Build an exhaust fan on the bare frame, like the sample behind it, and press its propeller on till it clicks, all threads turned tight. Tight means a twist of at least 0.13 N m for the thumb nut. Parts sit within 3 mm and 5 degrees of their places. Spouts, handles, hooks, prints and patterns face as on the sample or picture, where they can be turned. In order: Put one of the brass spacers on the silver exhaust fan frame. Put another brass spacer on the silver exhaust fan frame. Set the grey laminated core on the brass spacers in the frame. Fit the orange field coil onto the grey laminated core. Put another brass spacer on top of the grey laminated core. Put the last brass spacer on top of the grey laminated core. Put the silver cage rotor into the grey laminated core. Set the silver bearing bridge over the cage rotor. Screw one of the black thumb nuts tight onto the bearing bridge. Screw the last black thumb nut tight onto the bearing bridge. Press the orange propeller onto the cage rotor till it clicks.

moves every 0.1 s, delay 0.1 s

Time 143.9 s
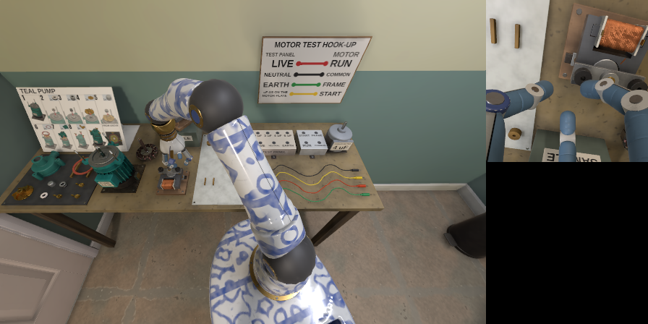C554 R437659374501600500405501532036t500474647i522513646m478514646e488557325

R535506538m499500500
R535506538
R535506537
R535506537
R536506538
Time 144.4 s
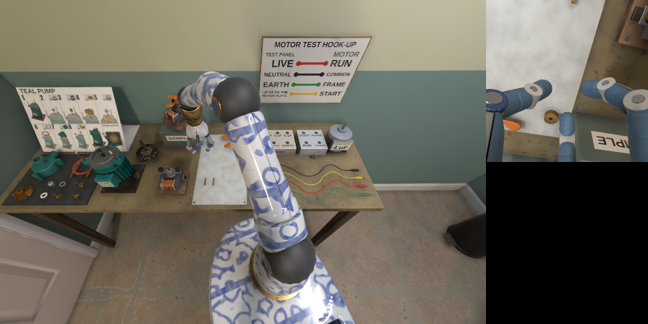C554 R457662394501600499405501532037t500474647i523513646m477514647e497563335

R536506538
R535506537
R534506537
R533505535501501500500
R530505531
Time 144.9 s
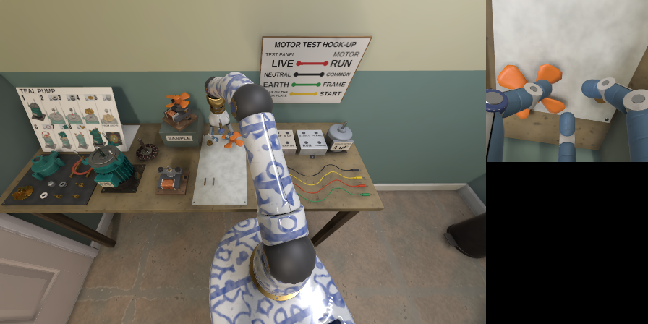C554 R477666415501600499405501532037t500474647i523513646m477514647e505575346

R521508522
R512510513
R505507506
R501504501
R500502500
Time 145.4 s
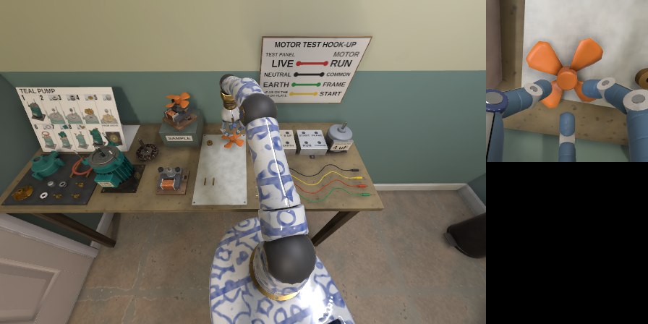C554 R485670424501600500405501532037t500474647i523513646m477514647e507582350

hold
hold
hold
R500510500
R500519500
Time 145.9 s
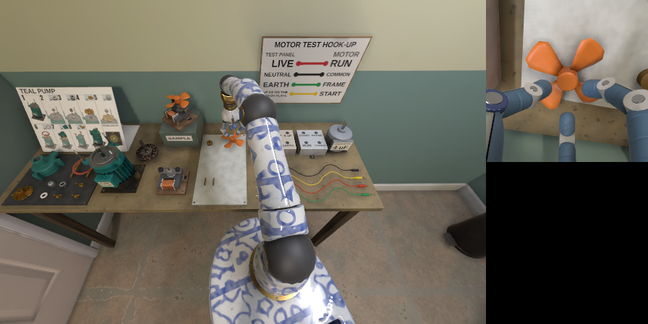C554 R485672424501600500405501532037t500474647i523513646m477514647e507583350

R500522500
R500520500
R500513500
R500506500
R500502500
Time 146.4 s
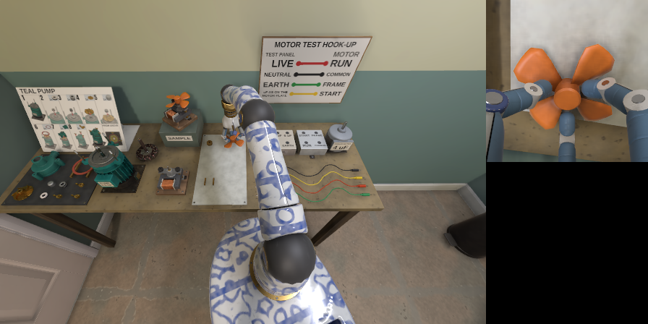C554 R485680424501600500405501532037t500474647i523513646m477514647e507587352

hold
Rt500505500i496498500m504497500
hold
Rt500505500m504497500
Rt500506499i496498500m504498500
Rt500506500m505497500
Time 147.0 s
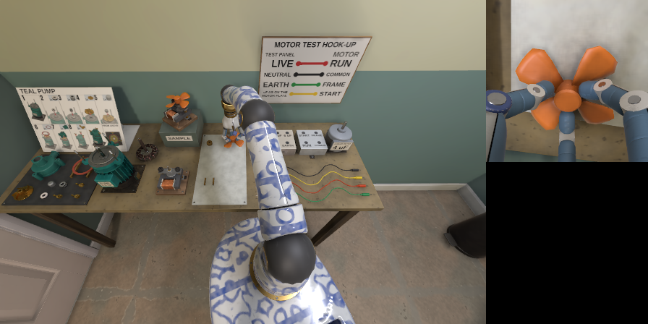C554 R485680424501600500405501532030t500477647i519511646m480511647e507587352

Rt500503499i498499500m502499499
Rt500510495i488493494m513493493
Rt500518490i477487486m523486485
Rt500522488i473485482m527484481
Rt500522487i472484480m529483479
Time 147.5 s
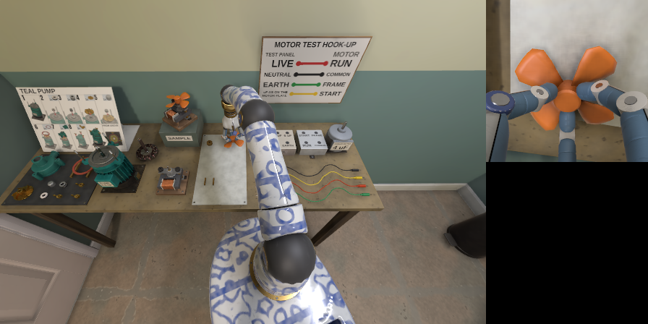C554 R485680424501600500405501532023t500481645i517509646m483511646e507587352

Rt500517492i478488487m523486486
Rt500515493i479488488m522486487
hold
R500495500i479488487m522486486
R500485500
R496476495500499500500
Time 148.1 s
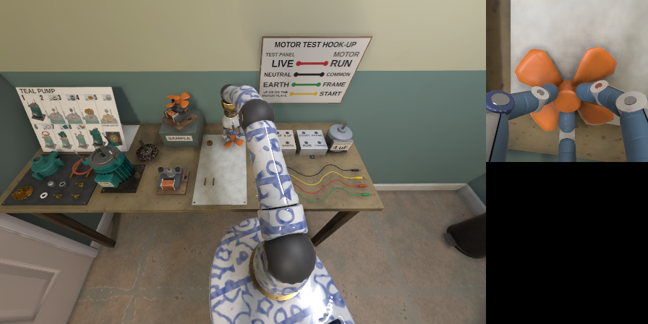C554 R485678424501600500405501532023t500481645i517509646m483510646e507586351

R488470486500497500500
R480471475500496500500
R473480466500494500500t500517492i477488486m524486485
R469487462500493500500
R468488460499493500500t500520490i474487483m526484482
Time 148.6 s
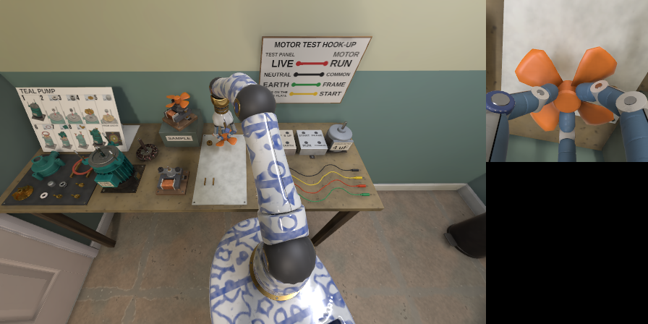C554 R473665409501600501403500524023t500481645i517509646m483510646e503569341

R468488460499493500500t500522488i472485480m529482479
R467488461499492500500i471484479m530482478
R466488462499492500500
R465487464499492500500t500520489i474486482m528483481
R463487466499492500500t500518491i476487485m525485484
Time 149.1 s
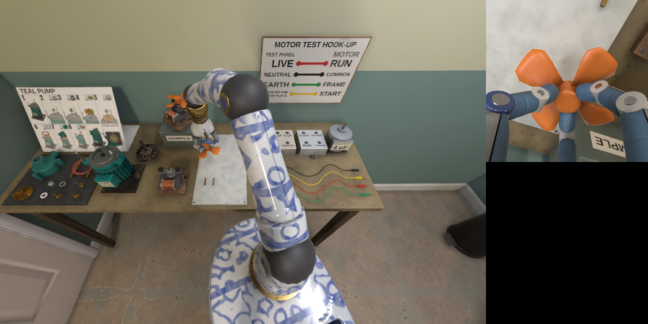C554 R454659388501600501400501509022t500482645i516509645m483510646e497558330

R462486468500492500500t500515492i479489487m522486486
R460486470500491500500
R458485472499490500500
R459486474499491500500
R461487476500492500500
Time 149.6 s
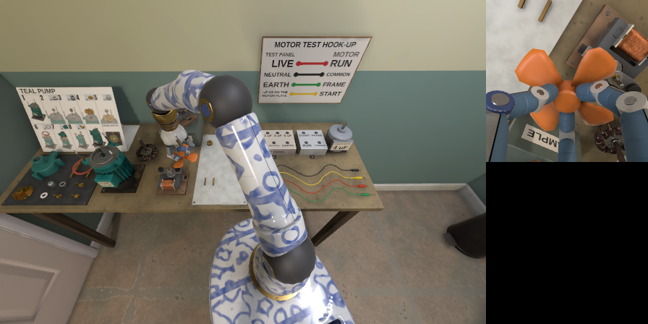C554 R432651372501600501400501491023t500481645i516509645m482510646e488556323

R468491481500493501500
R479498488499495501500
R489503493499497500500
R496504497500499500500
R499503499
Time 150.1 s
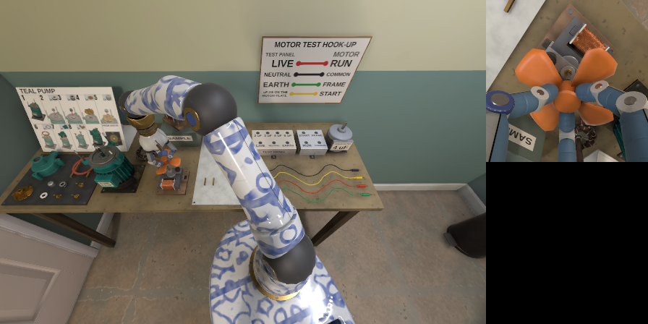C554 R421650366501600500401501483023t500481645i516509645m482510646e483558322

hold
hold
hold
R501503500501499499500
R500507500501499497500
R499509499502499496500
